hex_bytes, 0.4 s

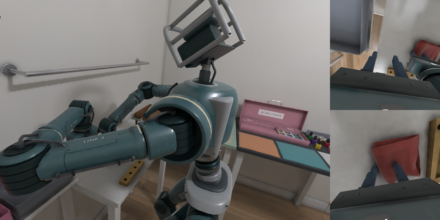R -220 558 707, 2 97 22, 37 -21 90, 47. L -287 448 558, -1 100 1, 37 0 93, 44. Base. Camera 586, 4 36 93, 99 -10 0

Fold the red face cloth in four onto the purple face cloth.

7F97EA86B80080080093A8008008008008008009A4800800800
